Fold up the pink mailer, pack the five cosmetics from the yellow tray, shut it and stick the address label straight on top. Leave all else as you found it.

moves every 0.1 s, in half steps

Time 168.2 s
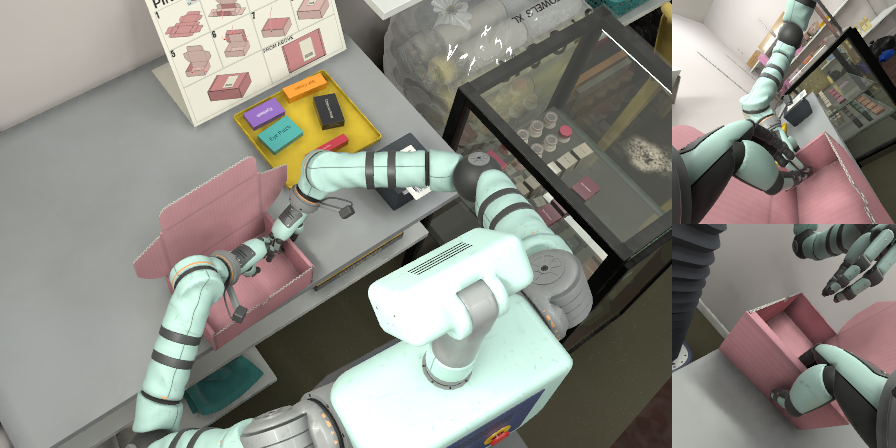C560 R502866440499600499423499436003t513533602i514548604m505549602e589806447 L494838418518596523442529424015t513475604i518447605m504448605e453835329

Ri502484493m500492495 L599522560t500496500i500505500m500505500e554520582
L574532544497498503500t500496500i500505500m500505500e551522551
L541536523t500496500i500505500m500505500
L515532507t500496500i500505500m500505500
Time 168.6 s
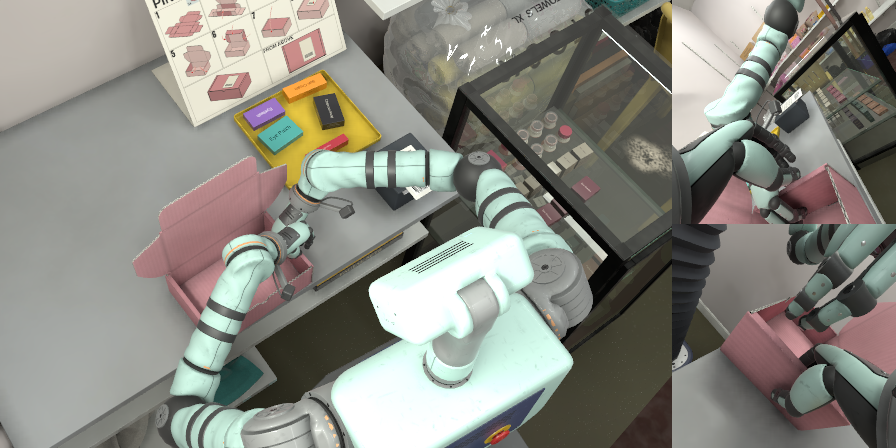C560 R502866440499600499423498436003t512533602i513549604m505549601e589806447 L510845428515597520442525422005t513471604i518453605m504454605e463839341

L503518499t500496500i500505500m500504500
L501506498t500496500i500504500
Lt500496500
hold
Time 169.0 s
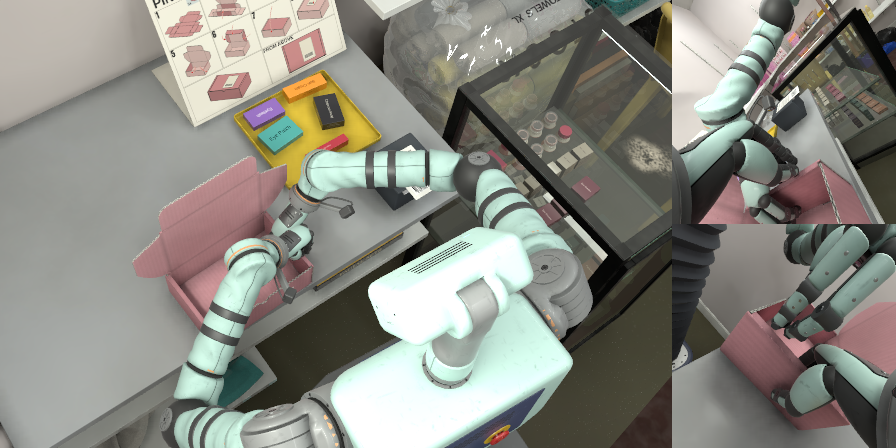C560 R502866440499600499423499436003t512533602i514549604m505549601e589806447 L510848428515597521442526422000t513467605i518457606m504458605e464840340

Lt501489496i499509496m500504498
L501500498t503475488i498518491m500509495
L501506498t504471484i497521489m501510494
L501514498t503480490i498514493m501506497
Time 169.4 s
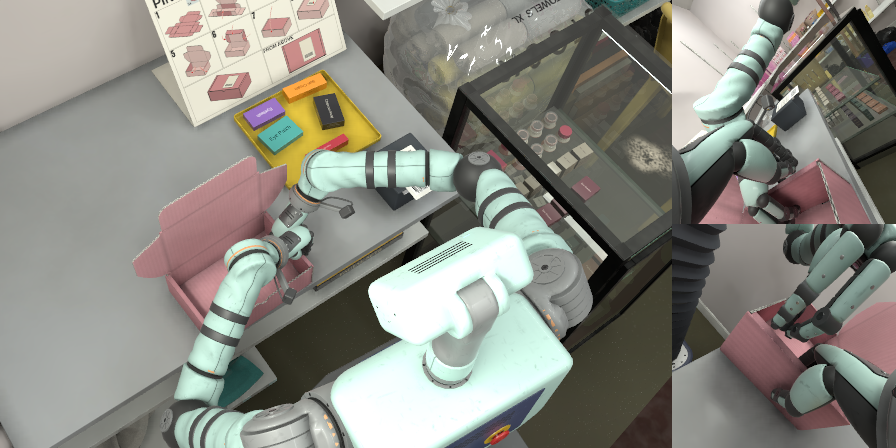C560 R502866440499600499423498436003t512533602i514549604m505550601e589806447 L510849428515597521442526422000t511461603i518460605m502461604e465840340

L501520498t503492496i499508497m502502499
Rt506526485m499490495 L501520498t502501500i500501500m501499501
L501524498t501503500i500499500
L503528499t502489494i499511495m500503499
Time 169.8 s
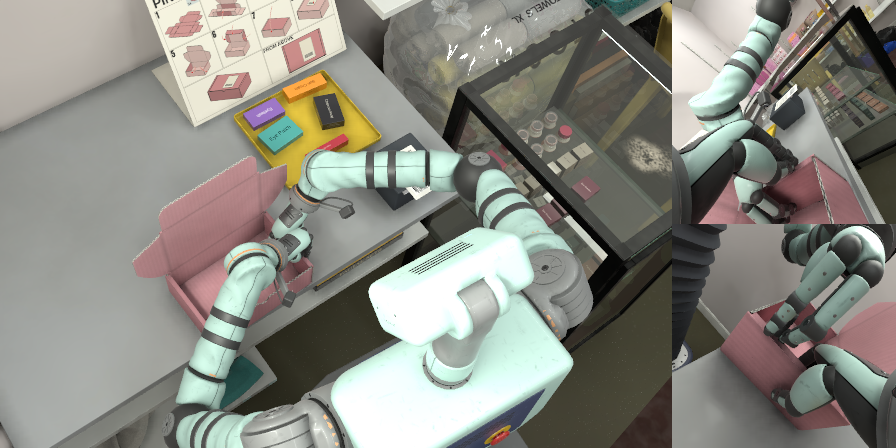C560 R502866440499600499423499436003t512533602i514549604m504550601e589806447 L510851428515596522442527423000t512461602i519458605m503460603e465841338

L503532499t504476486i497520489m501508496
Rm501489493 Lt506471481i495523486m501512495
Lt505472481i495517489m501510497
Lt506474482i496519488m501509497
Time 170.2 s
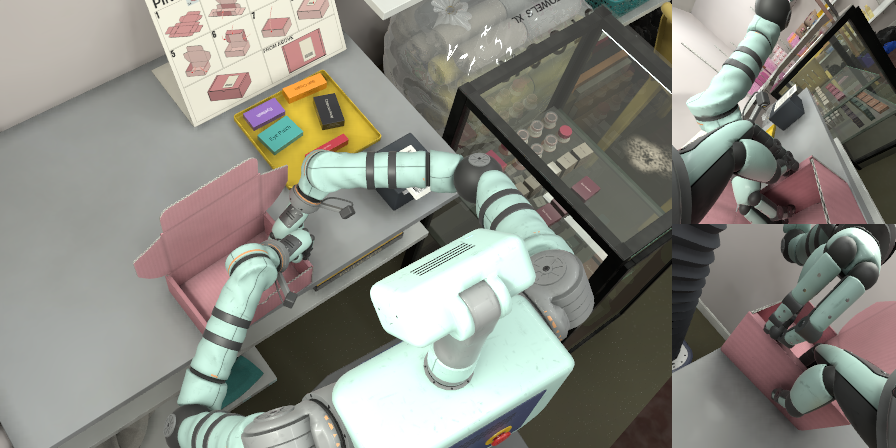C560 R502866440499600499423498436003t512534602i514549604m503550602e588807447 L511852428516596522442527423000t512456600i518464603m504462601e466842339

Li497518488
hold
hold
L495516496t505481488i498514491m500504499
L493502496t505485491i498511493m500502500
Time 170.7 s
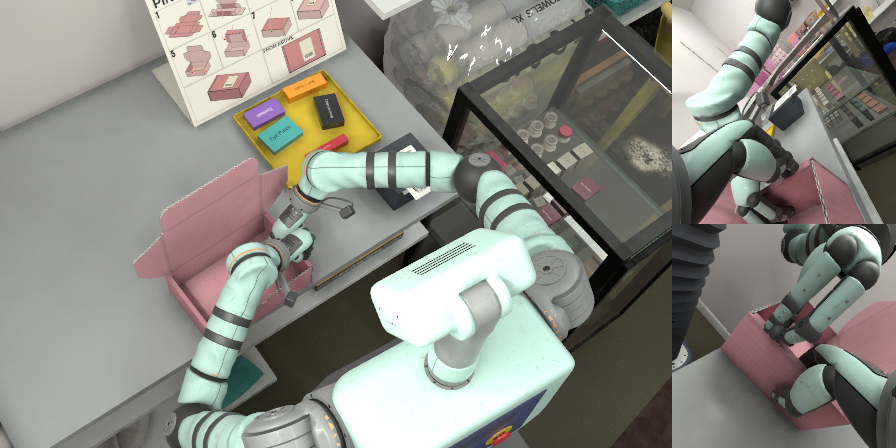C560 R502866440499600499423498436003t512534602i514549604m504550602e588807447 L511852428516596521442526423000t512454599i517465602m504465600e466841339

L489476495t502496498i500502497m499495503
L480450490t500517505i503483502m498482506e479482508
L451448470497502501500t500532507i502469502m497471506e458472487
L417460449494506505500i502471502m498474506e437464460
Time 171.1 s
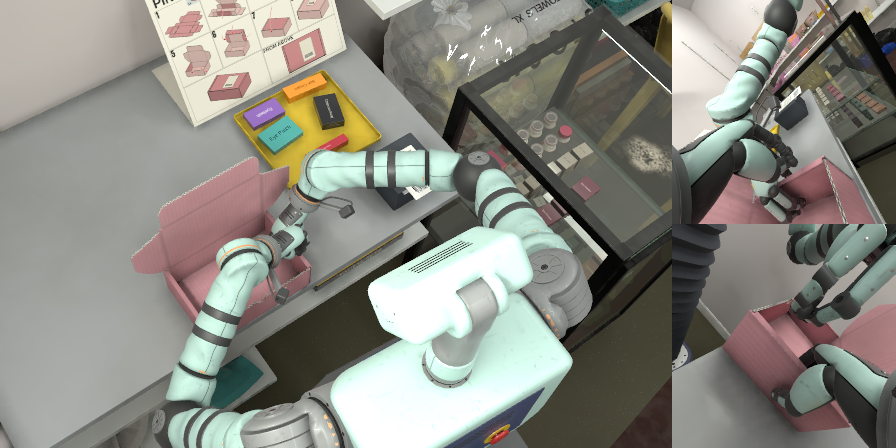C560 R502866440499600499423498436003t512534602i514549604m504549601e589806447 L505844425515597520442525422000t513454599i519458602m503460600e460838338

L394470438494506505500t498533507i501476502m498478505
L381478432492508504500t499517501i499490500m501489501
Rt505525486 L378488435491510508500t500507499e442448432
L382498442488514511500i499499501e456452447
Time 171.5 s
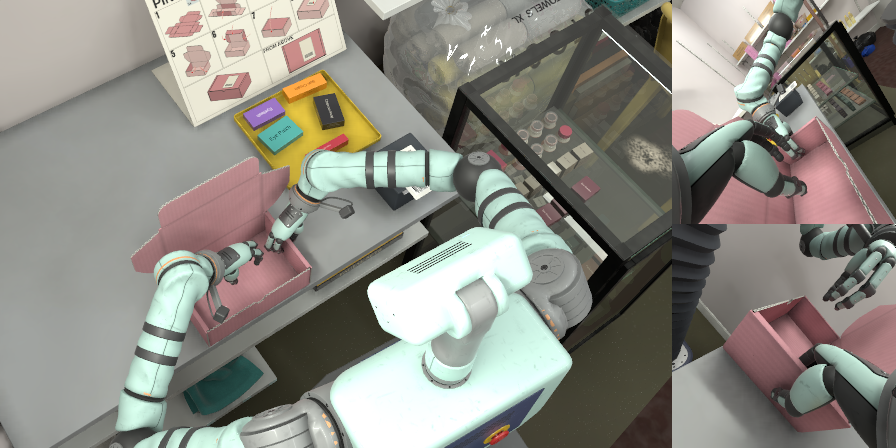C560 R502866440499600499423498436003t512534602i514549604m504549601e589807447 L483840413512598515437520425038t511486606i520434604m502437606e446828323

R503498499 L392516456483520516500t501501499i499500501e464454474
L404534470481524519500t501493500i499501501m501504500e475462499
L434554484485520514500t501493499i499504500m501506499
L465568491491512510500i499505500
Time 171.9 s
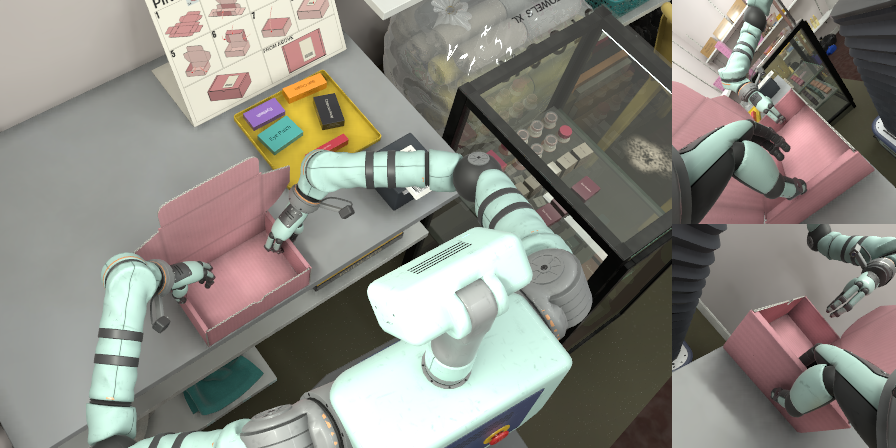C560 R502866440499600499423498436003t512534602i514549604m504549601e589806447 L459848404502600502424503435035t512484605i518434605m503438605e441821319

L485576495t501497499i499505500m500503500
L497574497t500496499i500504500m500504500
L503554499t500496500i500504500m500504500
L504532499499500502500i500504500m500505500
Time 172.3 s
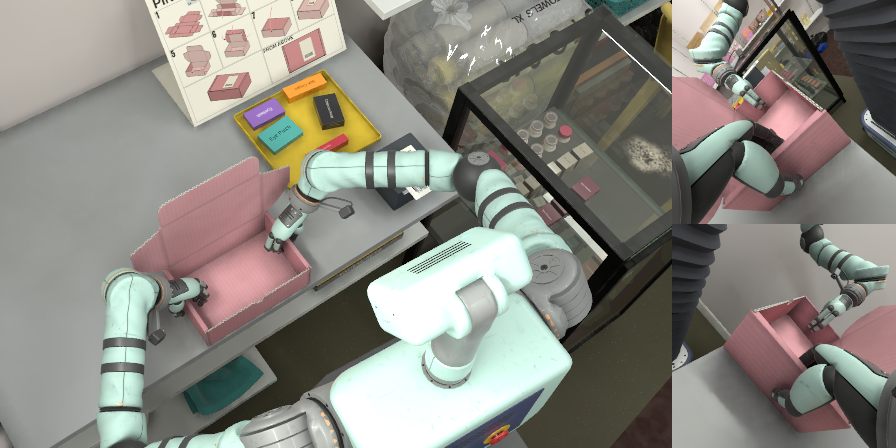C560 R502866440499600499423498436003t512534602i514549604m504549601e589806447 L457863403500600500423501436025t512479604i518440605m503442605e445827319

L504516499t500497500i500504500m500505500
L503504499t500496500i500504500m500504500
Rt505525487m500488493 Lt500496500i500504500m500505500
Lt500496500i500504500m500505500
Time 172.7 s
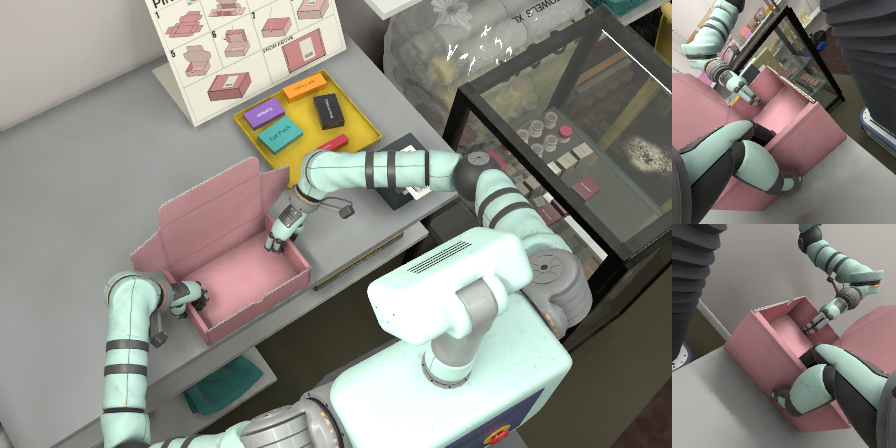C560 R502866440499600499423498436003t512534602i514549604m503549601e589806447 L457866403500600500423500436016t513475604i518445605m504448605e446828319

Lt500496500i500504500m500505500
L502498501t500501500i500504500m500505500
Rm502488492 Li500504500m500505500
Li500504500m500503500
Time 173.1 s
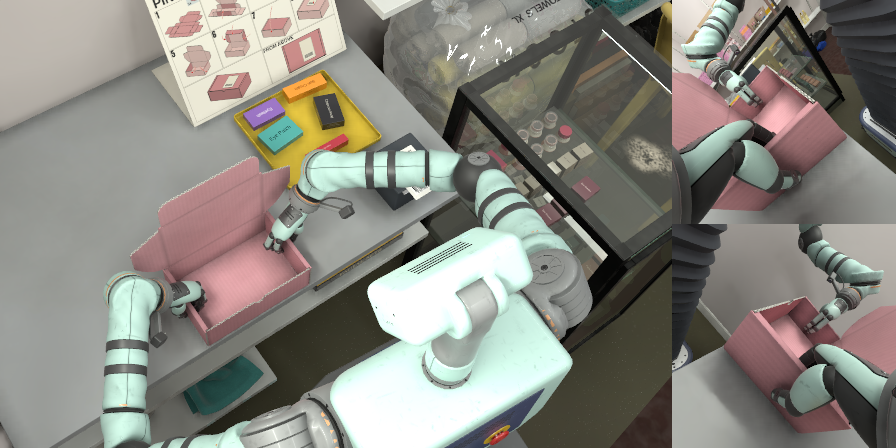C560 R502866440499600499423498436003t512533602i514549604m501549601e589806447 L457866403500600500423500436011t512475605i518449605m503453606e446828319

Li500504501m500499500
Li500504500
Rt505524488i503485494 Li500505500
R504496501t504521490i503487495m504489493 L503494503t501495499i500503499m500503499
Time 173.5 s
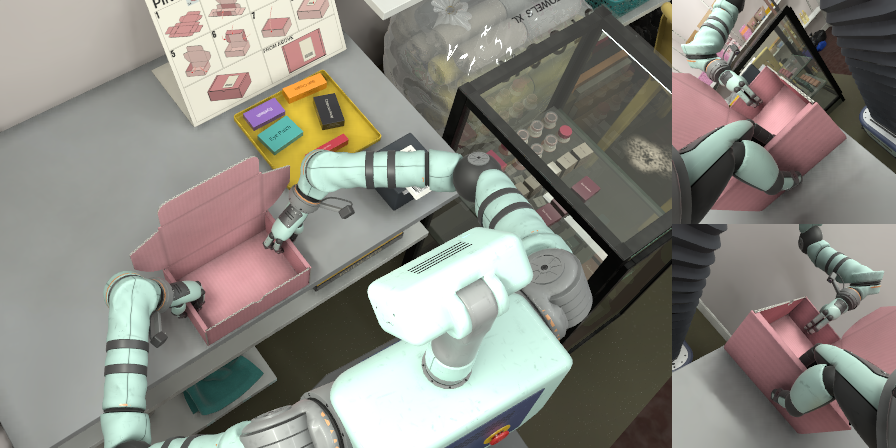C560 R502866440499600499423498436003t512533602i514549604m500549601e589806447 L457866403500600500423500436010t512476605i518454606m503452606e446828319

R505494504500502500500t503519491i502488495m504490493 L504490508500502500500t501486496i499508497m500506498
R506490508500504500500t502518492m503491494 L503488518500504500500t502478492i499513493m500509496
R507486513500506500500t502517492m501493495 L504486528500506500500t503474489i499516492m501509496
R512488523499508502500t502517493i501489496m500494497 L505488544500510500500e506498556
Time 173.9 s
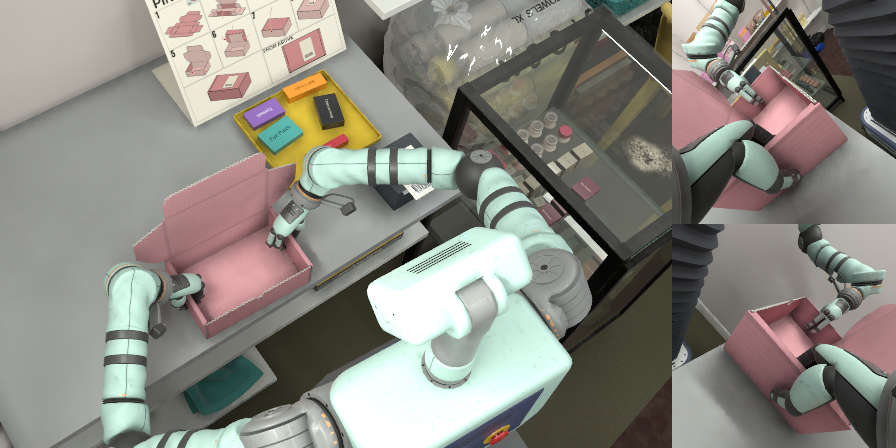C560 R503864442500600499421499438004t513532603i515549604m504548600e590805448 L457864407500600500421500439004t512473604i518457604m503455605e445827324

R516490530499510502500t502517493i501490497 L506492556500512500500t503474489
R519492539500514500500 L508494563500514500500m500508496
R521494542500516500500t501519492i500487496m500492497 L508494563502514501500
R517496534499512502500 L505494550502510501500
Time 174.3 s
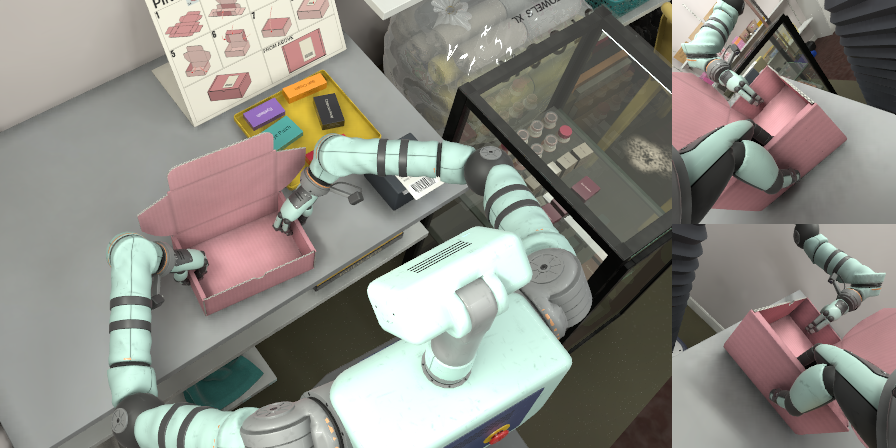C560 R507863450499600499416499446004t513532603i516549605m504549601e594804449 L458864421501600500415500447004t512473604i516457604m504455605e448825339

R512496523502508501500i501486495 L505494531502506501500
L502496513501504503500
R504496501500502500500 L501496503
hold
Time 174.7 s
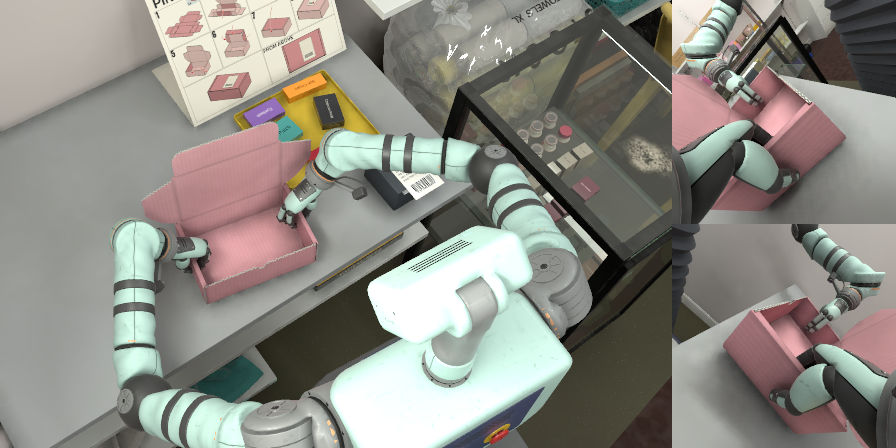C560 R508863454499600499414499449004t513532603i518549605m504548602e596804449 L458863425500600500413500450004t512472604i516457604m504455605e449824344

Ri499485494
B500499501
B503496509
Ri498484493 B509489523
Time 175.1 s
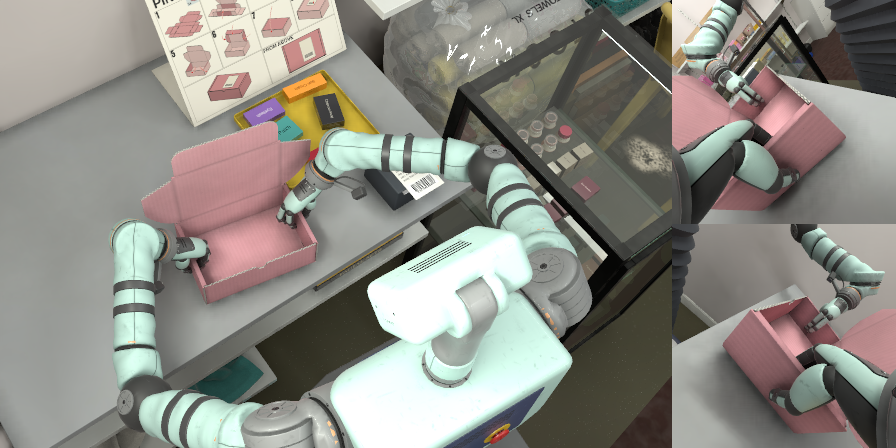C560 R507863454499600499414499449004t513532603i519549606m504548602e595804450 L457863424500600500414500449004t512472604i516456605m504455605e449824344

B514481539
B519474553
Rt501520492i496483492 B523470562
B525467566
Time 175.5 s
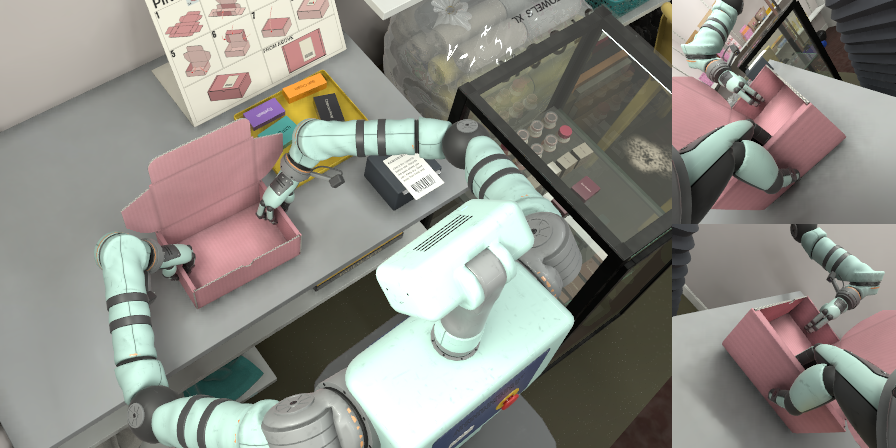C560 R495863457499600499423498436003t514532603i521548605m504548601e582804467 L450863421500600500423500437004t512472604i516456605m504455605e454824340

B525467567
B524470563
Lt504475489m500510495 B520474554
R500496494 B515480542
